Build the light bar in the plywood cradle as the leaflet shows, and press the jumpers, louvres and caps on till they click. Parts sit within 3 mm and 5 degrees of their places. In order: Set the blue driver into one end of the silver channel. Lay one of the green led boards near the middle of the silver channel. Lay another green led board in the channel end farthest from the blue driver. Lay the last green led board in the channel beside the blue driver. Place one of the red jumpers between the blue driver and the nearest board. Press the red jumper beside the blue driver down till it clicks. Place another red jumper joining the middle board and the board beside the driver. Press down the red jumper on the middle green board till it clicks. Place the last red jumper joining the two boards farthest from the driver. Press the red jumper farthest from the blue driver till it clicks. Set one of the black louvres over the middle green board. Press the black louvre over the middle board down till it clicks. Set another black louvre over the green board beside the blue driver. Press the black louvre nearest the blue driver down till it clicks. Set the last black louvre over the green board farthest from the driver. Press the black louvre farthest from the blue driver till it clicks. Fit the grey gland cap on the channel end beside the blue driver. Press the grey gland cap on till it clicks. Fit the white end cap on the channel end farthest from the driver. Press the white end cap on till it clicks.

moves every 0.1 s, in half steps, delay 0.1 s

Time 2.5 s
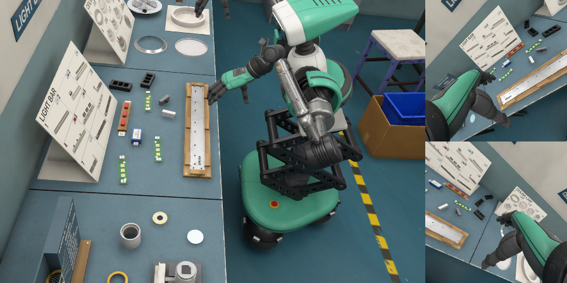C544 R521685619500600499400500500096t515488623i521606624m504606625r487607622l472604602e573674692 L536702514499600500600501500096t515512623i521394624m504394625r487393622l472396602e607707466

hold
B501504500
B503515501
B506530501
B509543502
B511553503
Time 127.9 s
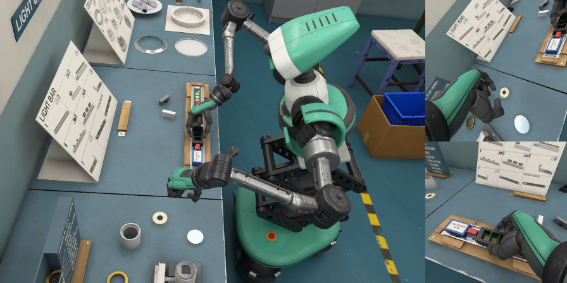C544 R515756526501584446400501500022t514521624i515570625m506545563r490542556l478542551e544691634 L505731435500600500584500446011t517471606i518435608m507456574r490460566l479461559e602712419

Rt500501500i500499500
Rt500499500i500501500
R500500500t500499500i500502500
R500498500t500499500i500502500
R500492500t500498500i500503500
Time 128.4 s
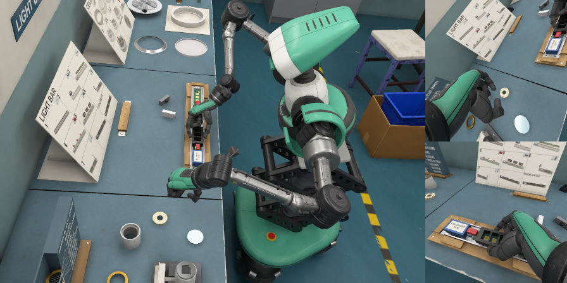C544 R515757526501584446400501500025t514519624i515572625m506545563r490542556l478542551e544691634 L505731435500600500584500446011t517471606i518435608m507456574r490460566l479461559e602712419

R502476500t500492500i500509500m500499504r500499504l500499503
R502464500502504500500t500488500i500513500m500499506
R502472498512524500500t500491500m500500507r500499507l501498506
R504488496522548499500t501496500m500500506l500499503e486454416
R504498492530564495500t501499500m500500505r500500504l500500503e483450384
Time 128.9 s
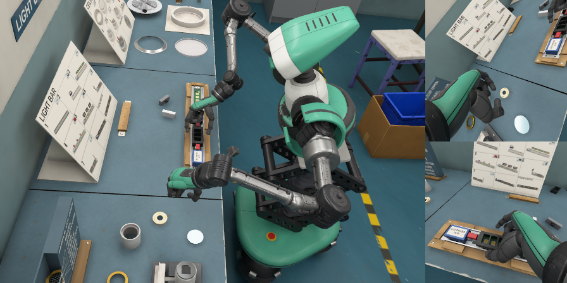C544 R515751527493588453401501516042t514508624i515586625m506544570r490540563l478540556e544684626 L505731435500600500584500446011t517471606i518435608m507456574r490460566l479461559e602712419

R504498492532572491500r500500502l500500502
R504498492532574485500m500500502r500500502
R504500492530574481500
R502500492529576479500l501500501
R500500492525574477500e482560410
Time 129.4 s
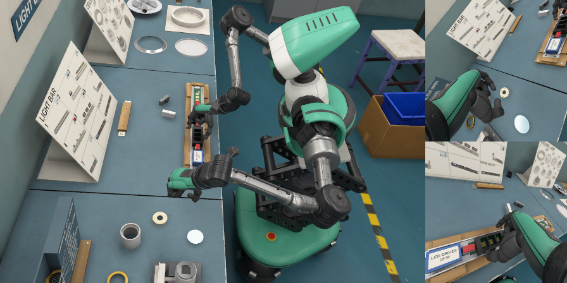C544 R515751526486597483428501569043t515507624i515586625m506544574r490541565l478540558e542680600 L505731435500600500584500446011t517471606i518435608m507456574r490460566l479461559e602712419

R500500494519568474500e480576432
R498504500515558474500l500499501
R498502500508534484500
hold
hold
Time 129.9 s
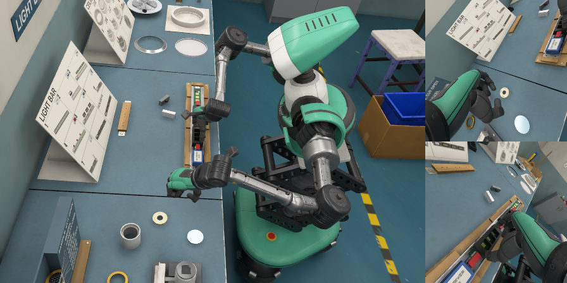C544 R516752526501600500468500595043t515507624i515586625m506544574r490540566l479539560e539692583 L505731435500600500584500446011t517471606i518435608m507456574r490460566l479461559e602712419

hold
hold
hold
hold
R498508500
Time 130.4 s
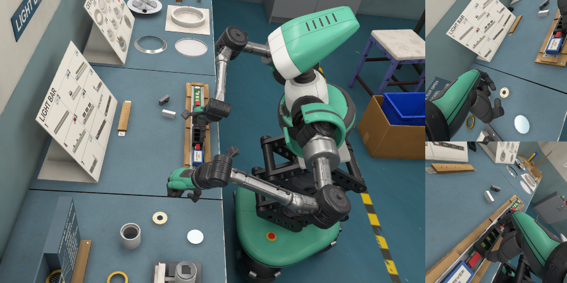C544 R516752526500600500467500595043t515507624i515586625m506544574r490540566l479539560e539692583 L505731435500600500584500446011t517471606i518435608m507456574r490460566l479461559e602712419

R496516500
R496518500
R498518500
R500524500500500500500e494520500
R500530500i501500500e492526500
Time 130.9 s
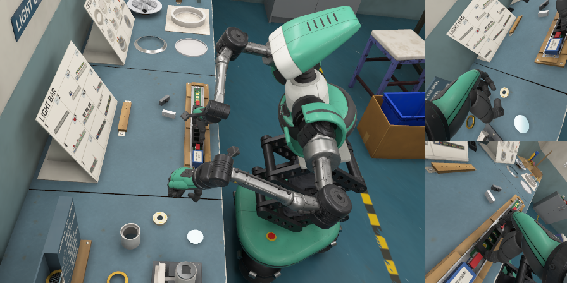C544 R515753526499600500468500595043t515507624i514586625m506544574r490540566l479539560e539693583 L506730435499600500584500446011t517471606i518435608m507456574r490460566l479461559e602712419

R500536500e490534502
R498538500e492530500
R498540500e494524498
R498538500t501500501i501502501
R498524500
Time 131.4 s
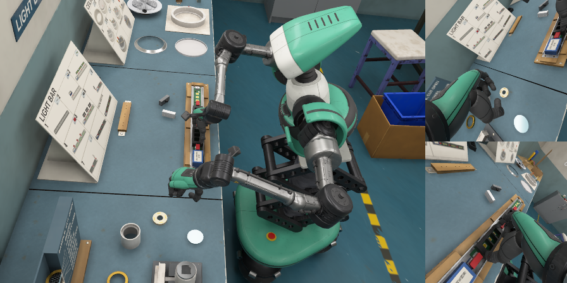C544 R515754526499600499468500595044t514506624i514586625m506544574r490540566l479539560e538696583 L506730435499600500584500446011t517471606i518435608m507456574r490460566l479461559e602712419

R498508498t502500501i502503502e502494496
R498492500t502499500i502503501e506480494
R498478500i502504501e510470496
R500478500t500499500i501502500e508478502
Ri499499499
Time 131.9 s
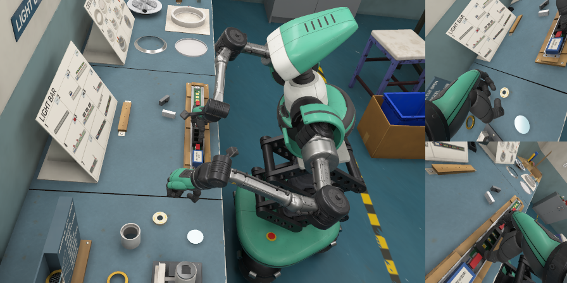C544 R515751526500600500468500595046t516506624i516590626m506544574r490540566l479539560e539693583 L505731435500600500584500446011t517471606i518435608m507456574r490460566l479461559e602713419

R502498500t499500500
hold
hold
hold
R502488502
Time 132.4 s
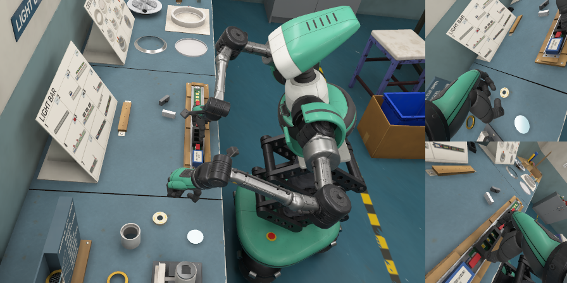C544 R515751526500600500467500595045t515506625i515588625m506544574r490540566l479539560e539692583 L505731435500600500584500446011t517471606i518435608m507456574r490460566l479461559e603711419

R502482502
R500486500
Re504490500
hold
hold
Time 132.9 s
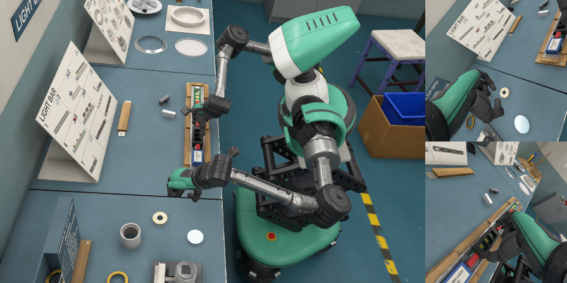C544 R515748526500600500467500595045t515506625i515588625m506544574r490540566l479539560e540690583 L505731435500600500584500446011t517471606i518435608m507456574r490460566l479461559e602712419

hold
B505500500
B512500500
B521500500
B527500500
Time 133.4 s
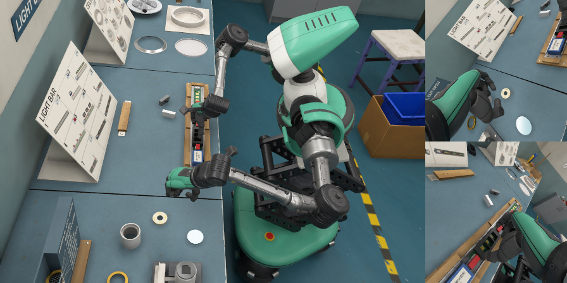C544 R511748526500600500467500595045t515506625i515588625m506544574r490540566l479539560e536690583 L501730435499600500584500446011t517471606i518435608m507456574r490460566l479461559e598712419

B531500500
B530500500
B527500499
B521500499
B513500500
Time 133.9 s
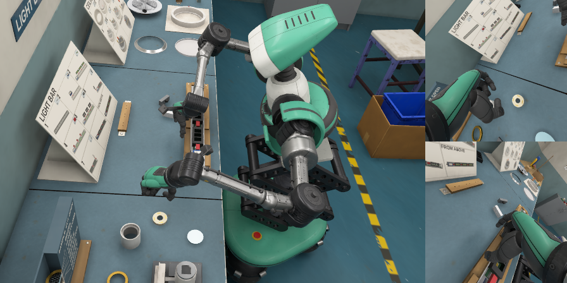C544 R497748525500600500468500595045t515506625i515588625m506544574r490540566l479539560e523690583 L487731435500600500584500446011t517471606i518435608m507456574r490460566l479461559e585712419

hold
hold
hold
hold
hold
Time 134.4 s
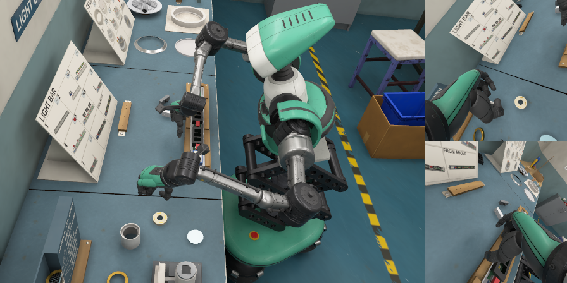C544 R495748525500600500467500595045t515506625i515588625m506544574r490540566l479539560e520690582 L485730434499600500584500446011t517471606i518435608m507456574r490460566l479461559e582712419

hold
hold
hold
R484500516500496502500t500496500i500504500
R461500533498492504500t500490500i500510500
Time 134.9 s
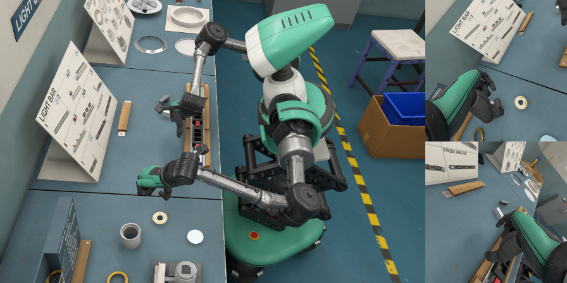C544 R495748525500600500467500594045t515506625i515588625m506544574r490540566l479539560e520690582 L485731434500600500584500446011t517471606i518435608m507456574r490460566l479461559e582712419

R437500557496488508500t500486499i500514499
R418500574496484510500e498472570
R408498584496482512500e504468580
R406496586494482512500i500501500e504480584
R404500586494482512500
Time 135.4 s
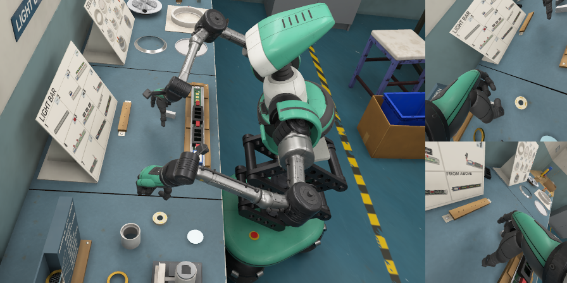C544 R475748542492600496455500589067t515492624i515603624m506544574r490540566l479539560e519685597 L485731435500600500584500446011t517471606i518435608m507456574r490460566l479461559e582711419

R402500586494482512500
R404500586494482512500
R404500588492482512500
R404500588492480512500
R402500586492480512500
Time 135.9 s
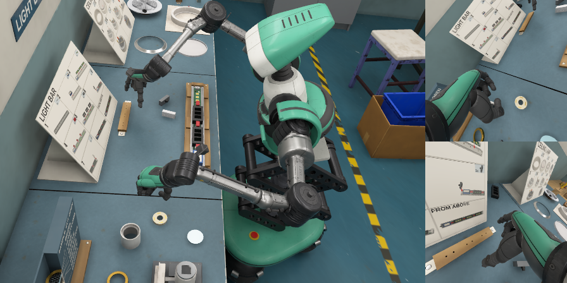C544 R449748565484598488441501581067t515491624i515603625m506544574r490540566l479539560e520687618 L485731434500600500584500446011t517471606i518435608m507456574r490460566l479461559e582712419

R402500586492482512500
R402500588490482512500
R402500588490482512500
R400498588490482510500
R400500586490482510500
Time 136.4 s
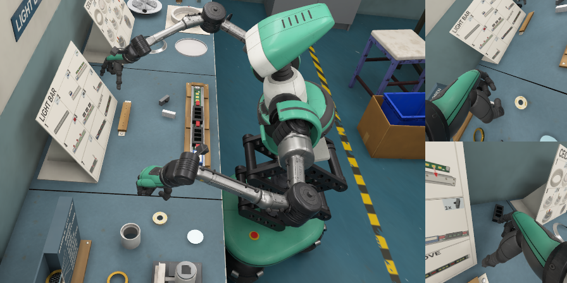C544 R423748587479595477427501569067t515491624i515603625m506544574r490540566l479539560e522694631 L485731435500600500584500446011t517471606i518435608m507456574r490460566l479461559e582712419

R402502584490482510500
R412514576490482510500
R429528562490486510500
R457536535494492506500
R484532512
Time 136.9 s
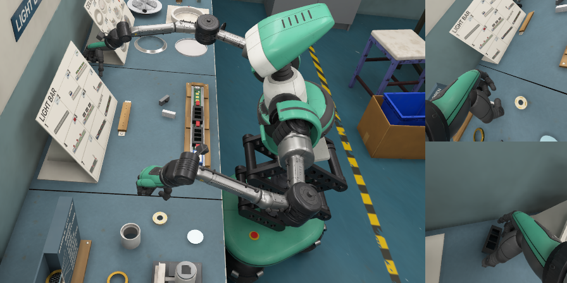C544 R402752607477591466418500557067t515491624i515603625m506544574r490541566l479539560e518706627 L485731435500600500584500446011t517471606i518435608m507456574r490460566l479461559e582712419

R496518498498500502500
hold
hold
hold
hold
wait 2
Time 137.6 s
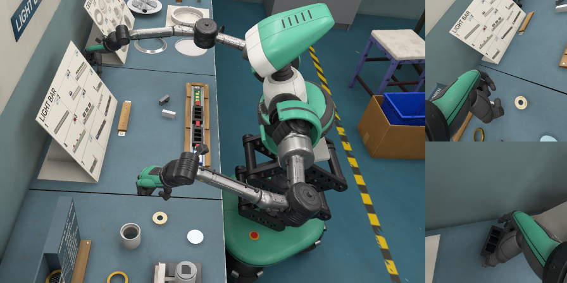C544 R400755607476591465418500557067t515491624i515603625m506544574r490540566l479539560e517709625 L485731435500600500584500446011t517471606i518435608m507456574r490460566l479461559e582712419

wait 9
R500510500
R500520500t500506501i500494501
R500524502t500508501i500492501
R500520502
R500514502t500505500i500501500
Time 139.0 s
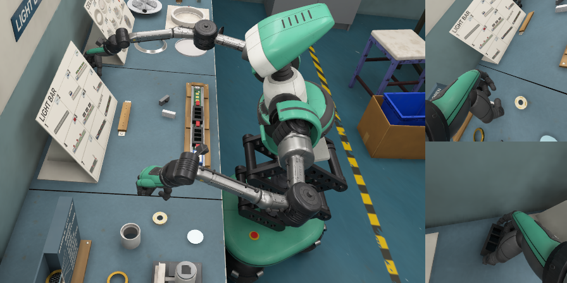C544 R400759607476590465418500557058t516497624i515596625m506544574r490540566l479539560e517711625 L485731435500600500584500446011t517471606i518435608m507456574r490460566l479461559e582712419

Rt499504501i500496501
R500506500t499511502i500487502m500500498r500500498l500501498
Rt500516502i501479502m500500497r500500497l501500497
R502504500t500518501m500500497l501501497
Rm500500497r500500497l501501497
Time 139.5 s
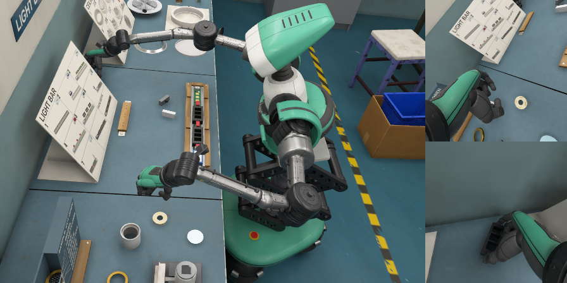C544 R400760607476590465418500557057t516498625i516596626m506544572r490540563l479539557e517712625 L485731435500600500584500446011t517471606i518435608m507456574r490460566l479461559e582712419

R500496500i500482501m500500497r500500497
R500486500m500500497l500500498
R500474500m500500497r500500497l500500498
R500468500
R500476500t500519501m500500497r500501497l500501498
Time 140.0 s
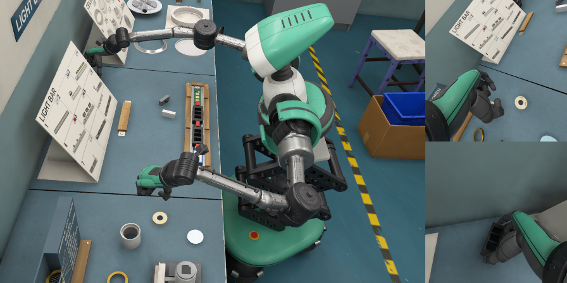C544 R400757607476591465418500557057t515498625i515595626m506544567r490540559l479540554e517711625 L485731435500600500584500446011t517471606i518435608m507456574r490460566l479461559e582712419

hold
hold
Rm500501498r499501499l500501498
R502496500
R510480500
R522464500r500501499
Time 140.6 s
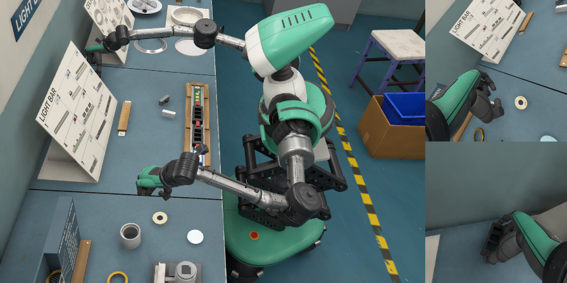C544 R400755607476591465418500557057t515498625i515595626m506545563r490542557l478542551e517709625 L485731435500600500584500446011t517471606i518435608m507456574r490460566l479461559e582712419

R552464503502504500500
R580476504502508500500
R604488504500510500500
R618496503498512498500
R628502501500514498500
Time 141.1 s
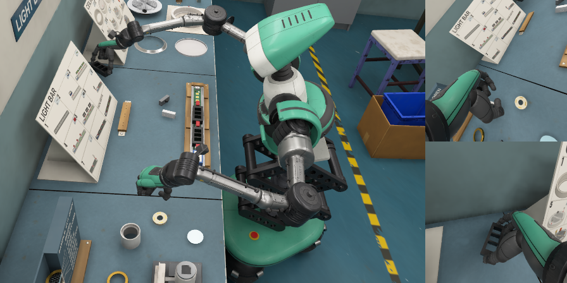C544 R416749608474591467420499561057t515498625i515595626m506545563r490543556l478542550e527701643 L485731435500600500584500446011t517471606i518435608m507456574r490460566l479461559e582712419

R630504501500514498500e572488572
R624502485500514498500
R613502457500516498500
R588500422500516498500
R560500395500514498500
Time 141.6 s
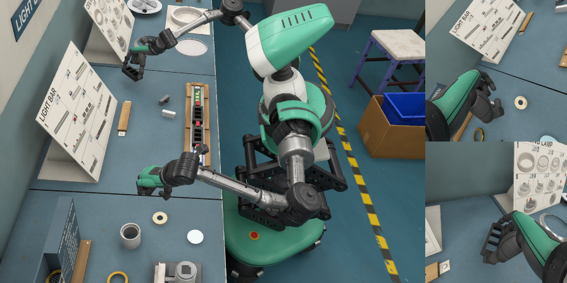C544 R447749604469590470429499571057t515498625i515595626m506545563r490543556l478542550e542699659 L485731435500600500584500446011t517471606i518435608m507456574r490460566l479461559e582712419

R539498377500514496500e438468425
R529498371500514496500e428468408
R523496370500514498500e430474396
R523498372500514500500e437482389
R525496373500514500500
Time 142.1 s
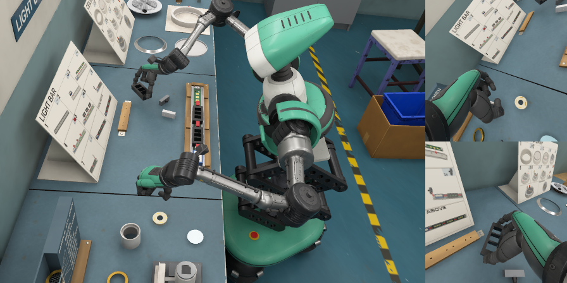C544 R458749574467591475440500580057t515498625i515595626m506545563r490543556l478542550e528692640 L485731434500600500584500446011t517471606i518435608m507456574r490460566l479461559e582712419

R525498373500514498500
R523498372500514500500
R523500372500516500500
R523512382500514500500
R520528402500510500500
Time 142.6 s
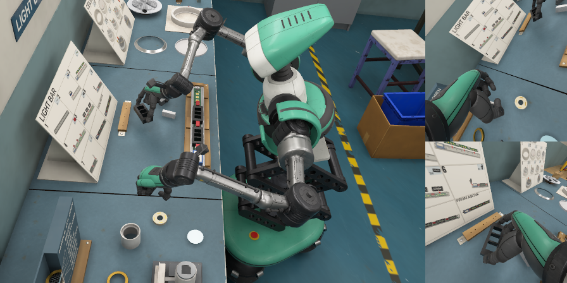C544 R464749540464591480451500587057t515498625i515595626m506545563r490543556l478542550e517691608 L485731435500600500584500446011t517471606i518435608m507456574r490460566l479461559e582712419

R513538434500506500500
R505536470498504500500e495534466
R500524494e492534494
hold
R502502502
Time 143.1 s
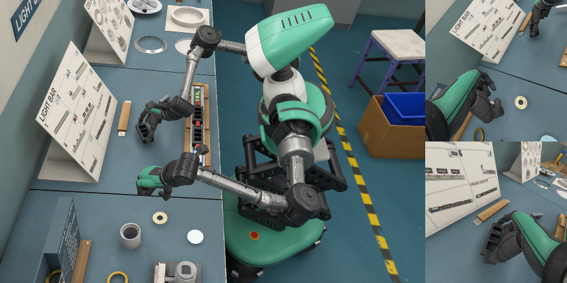C544 R467757526463591482457501590057t515498625i515595626m506545563r490543556l478542550e515699591 L485731434500600500584500446011t517471606i518435608m507456574r490460566l479461559e582712419

hold
R500500500
hold
hold
hold
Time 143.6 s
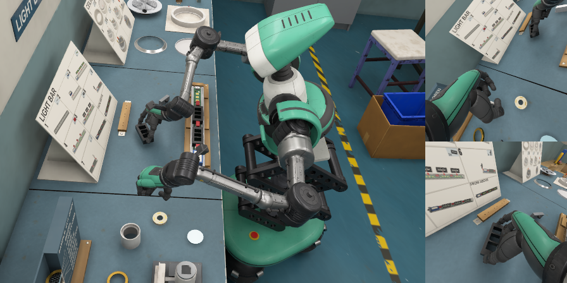C544 R467757526463591482457501590057t515498625i515595626m506545563r490543556l478542550e515700592 L485731434500600500584500446011t517471606i518435608m507456574r490460566l479461559e582712419

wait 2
R500502502502502500500
R500504502
R502508502
R502508500
R500508500
R500508500
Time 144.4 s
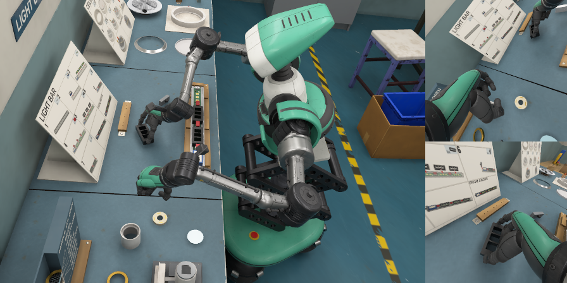C544 R467759526463591483458500591057t515498625i515595626m506545563r490543556l478542550e515700591 L485731434500600500584500446011t517471606i518435608m507456574r490460566l479461559e582712419

R500510500
R502508500e496518500
R500504500
hold
R500502500
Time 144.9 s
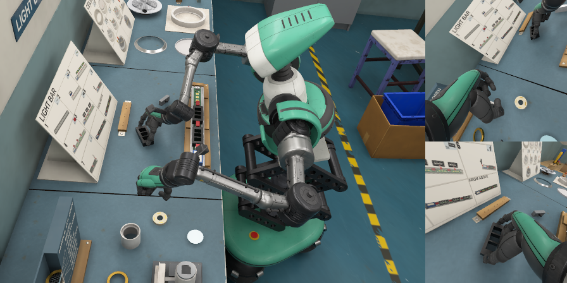C544 R467761526463591483458500591057t515498625i515595626m506545563r490543556l478542550e514703591 L485731435500600500584500446011t517471606i518435608m507456574r490460566l479461559e582712419

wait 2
Rt500509501i500491501
Rt499500500i500499500
Rt500499500i500501500
R500498500t500499500i500501500
R500496500500500502500t500498500i500502500
R500494500t500498500i500502500
R500490500t500493499i500507499m500499504r500500503l500499503
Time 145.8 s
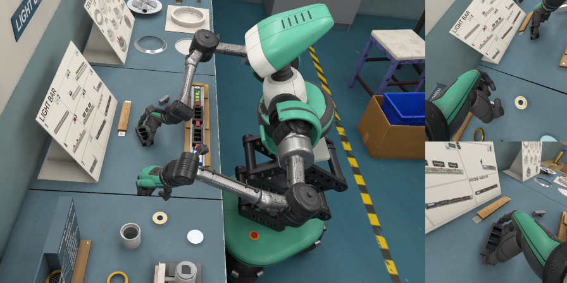C544 R467760526463591483458500591062t515495624i515598625m506545563r490543556l478542550e514703591 L485731434500600500584500446011t517471606i518435608m507456574r490460566l479461559e582712419

R502480500m500498507r500499504
R502468500m500498507r500498507l501498506
R500460502m500500506l500499503
R500470502i500501500m500501504r500501503
R500488500m500501503r500500502l500500502
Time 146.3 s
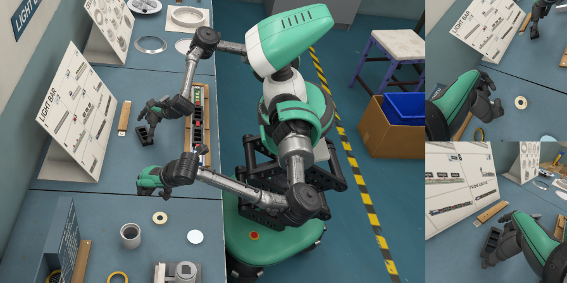C544 R467753526462591483458500591071t515488623i515605624m506543572r490541563l478540556e515700592 L485731434500600500584500446011t517471606i518435608m507456574r490460566l479461559e582712419

Rr500500502
hold
R500498500500498498500r500499501l501500502
R500498500500490496500r500499501
R500498502502478496500
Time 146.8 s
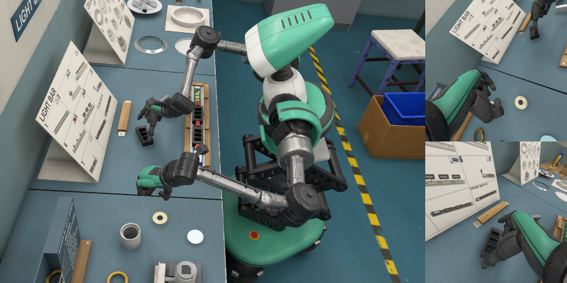C544 R467753526464591482456500590071t515488623i515604624m506544574r490540565l479540559e515700592 L485731434500600500584500446011t517471606i518435608m507456574r490460566l479461559e582712419

R500500502506464492500l500499501
R498500500508452490500
R496500498510444488500
R498500500510440488500
R498502500512440490500
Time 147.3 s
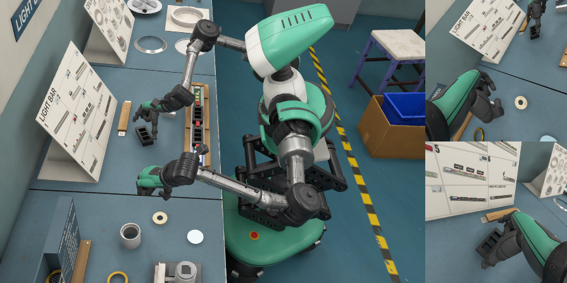C544 R467753525479595477425500566071t515488623i515604624m506544574r490540566l479539560e515698600 L485731435500600500584500446011t517471606i518435608m507456574r490460566l479461559e582712419

R498502500512440492500
R498502498514440492500
R498500498514440494500
R498500498514440496500
R498502498516440498500
